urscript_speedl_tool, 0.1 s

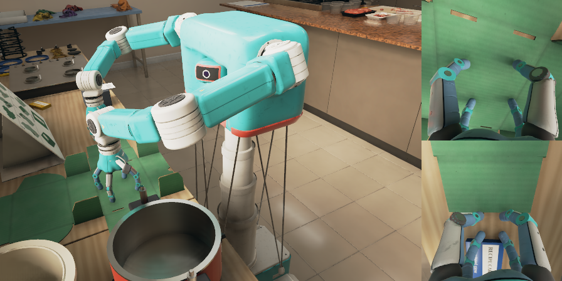R -424 591 1081, 6 99 -10, -94 9 32, 41, tips 0 -27 123, 26 0 123, 0 27 123, -26 0 123. L -293 592 776, 0 100 1, -7 1 -100, 95, tips 0 54 123, 55 0 123, 0 -54 124, -54 0 123. Base. Camera 607, -2 50 87, 100 4 0

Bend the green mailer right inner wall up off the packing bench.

speedl(in_tool([0.069, 0.006, 0.023, 0.16, 0.00, -0.51]), a=5) # right
rq_move(172) # right
set_thumb([0.000, 0.000, 0.000]) # right
set_index([0.000, 0.000, 0.000]) # right
set_middle([0.000, 0.000, 0.000]) # right
set_ring([0.000, 0.000, 0.000]) # right
speedl(in_tool([0.000, 0.000, 0.000, 0.00, 0.00, 0.00]), a=5) # left
rq_move(66) # left
set_thumb([0.000, 0.000, 0.000]) # left
set_index([0.000, 0.000, 0.000]) # left
set_middle([0.000, 0.000, 0.000]) # left
set_ring([0.000, 0.000, 0.000]) # left
set_base([0.000, 0.000, 0.00])
